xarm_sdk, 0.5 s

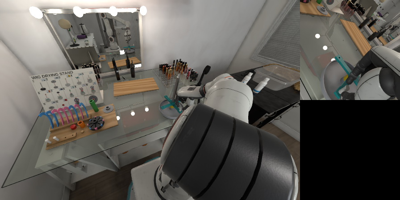R 375 -228 129, 10 -5 -99, 89 45 7, 9, tips 21 45 176, 22 88 178, 9 61 101, -14 58 92, -31 56 84. Base. Camera 18 127 632, 68 -25 -69, -34 -94 0
arm.set_servo_cartesian([375.4, -227.6, 129.4, 176.2, 5.4, 116.5])
arm.set_gripper_position(54)
arm.move_thumb(20.9, 44.9, 176.1)
arm.move_index(22.2, 88.4, 177.9)
arm.move_middle(9.3, 61.3, 101.3)
arm.move_ring(-14.2, 58.1, 91.6)
arm.move_little(-30.8, 55.7, 83.5)
base.move(0.0, 0.0, 0.0)

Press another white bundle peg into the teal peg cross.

arm.set_servo_cartesian([374.7, -226.4, 239.1, 176.5, 5.3, 116.0])
arm.set_gripper_position(0)
arm.move_thumb(22.6, 63.9, 171.1)
arm.move_index(24.9, 68.8, 171.9)
arm.move_middle(8.7, 62.1, 101.6)
arm.move_ring(-14.1, 57.2, 90.0)
arm.move_little(-30.2, 55.6, 82.1)
base.move(0.1, 0.0, 0.0)
